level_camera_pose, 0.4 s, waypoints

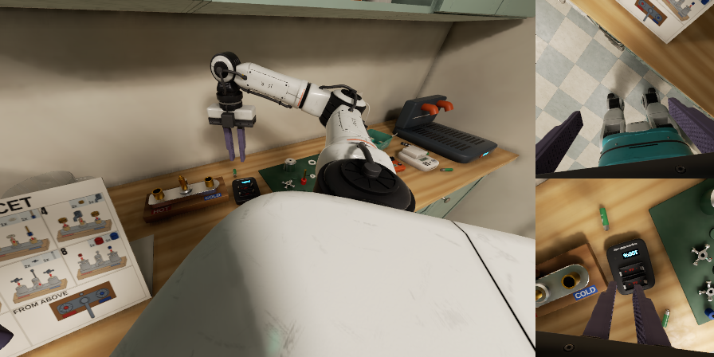R -102 326 512, 0 100 1, 99 0 -17, 25. L -231 171 -38, 0 100 0, 32 0 95, 128. Base. Head -71 39. Camera 496, 0 63 77, 100 0 0
R475581378500600501599500483025 L442543240500600500532500595128 B500500500 E500500

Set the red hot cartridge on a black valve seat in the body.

R514587386500600500598500482025
